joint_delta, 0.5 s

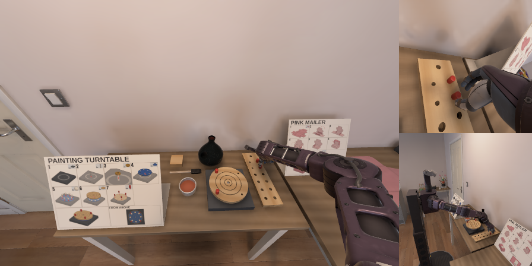R joints 79 43 -110 67 50 -58 96, 601 -353 62, 0 0 -100, 65 -76 0, 27, tips 13 19 105, 20 59 105, 5 59 105, -8 34 56, -18 33 50. Torso joints 731. Base. Camera 138 -6 644, 78 -2 -62, -3 -100 0

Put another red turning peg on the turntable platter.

R470481503465489523508481t500510500i500490500m500490500r500500499l500500500 B500500500
